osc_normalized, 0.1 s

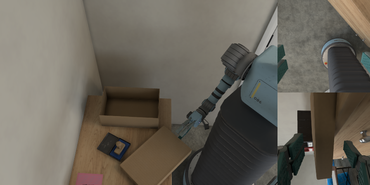R 247 -252 24, 99 5 -17, -16 -1 -99, 70. L 553 212 273, 0 0 -100, 0 -100 0, 120. Camera 810 97 1307, -37 -45 -82, -75 66 -2

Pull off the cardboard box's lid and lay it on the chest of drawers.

[-0.099, -0.005, 0.077, 0.000, 0.000, 0.000, -0.16, 0.000, 0.000, 0.000, 0.000, 0.000, 0.000, -1.00]
